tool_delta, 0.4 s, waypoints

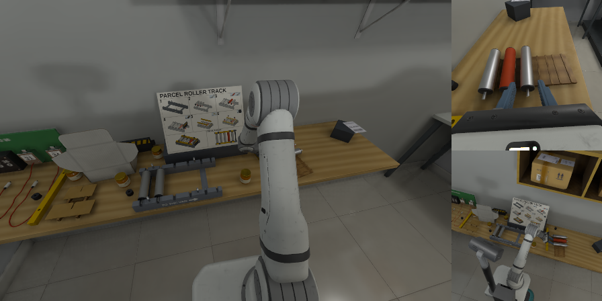R 258 612 650, 75 57 33, 39 1 -92, 43. Base. Head -9 43. Camera 692, 0 68 74, 100 0 0

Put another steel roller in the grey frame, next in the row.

R499500583499500501500 B500500500
